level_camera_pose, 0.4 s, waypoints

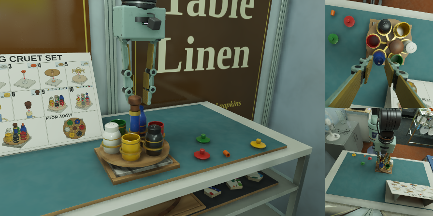R -61 201 703, 0 100 0, -88 0 -47, 36. Camera 381, 1 32 95, 100 -3 0
R485550426500600500412500453036

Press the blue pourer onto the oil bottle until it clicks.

R485554426500600500412500453036
